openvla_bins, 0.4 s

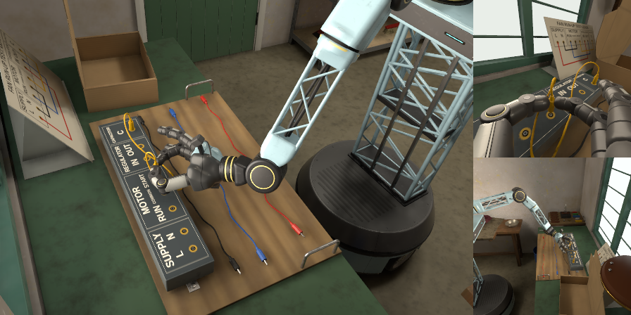R -197 19 1013, -95 -4 30, 24 -70 68, 6, tips 0 -16 158, 30 93 177, 0 13 161, -30 93 177. Camera 847, 7 -70 -71

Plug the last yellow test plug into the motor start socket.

126 131 132 128 128 128 0 128 128 128 128 128 128 128 128 128 128 128 128
